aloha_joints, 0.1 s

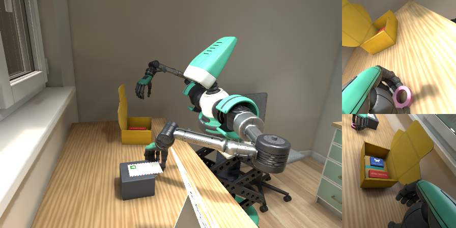R joints 87 112 -42 120 127 -74 -25, 404 -370 179, -1 0 -100, 77 64 -1, 47, tips 15 16 124, 21 78 125, 4 78 126, -12 78 122, -27 80 110. L joints 101 80 -81 122 114 -63 -43, 450 197 15, -1 -1 -100, -18 98 -1, 40, tips 15 -18 125, 21 -75 127, 4 -71 126, -12 -66 122, -27 -69 109. Torso joints 95. Base. Camera 654 950 495, -29 -90 -31, -95 30 5
[1.762, 1.395, -1.407, 2.134, 1.993, -1.097, -0.756, 0.42, 0.015, -0.018, 0.125, 0.021, -0.075, 0.127, 0.004, -0.071, 0.126, -0.012, -0.066, 0.122, -0.027, -0.069, 0.109, 1.515, 1.962, -0.741, 2.096, 2.211, -1.297, -0.430, 0.49, 0.015, 0.016, 0.124, 0.021, 0.078, 0.125, 0.004, 0.078, 0.126, -0.012, 0.078, 0.122, -0.027, 0.080, 0.110, 0.095, 0.000, 0.000, 0.000]

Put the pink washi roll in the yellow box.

[1.757, 1.394, -1.415, 2.131, 1.978, -1.100, -0.758, 0.25, 0.015, -0.020, 0.124, 0.021, -0.070, 0.125, 0.004, -0.071, 0.125, -0.012, -0.067, 0.122, -0.027, -0.068, 0.109, 1.513, 1.957, -0.733, 2.095, 2.209, -1.300, -0.425, 0.48, 0.015, 0.016, 0.124, 0.021, 0.077, 0.126, 0.004, 0.078, 0.126, -0.012, 0.078, 0.122, -0.027, 0.080, 0.110, 0.095, 0.000, 0.000, 0.000]
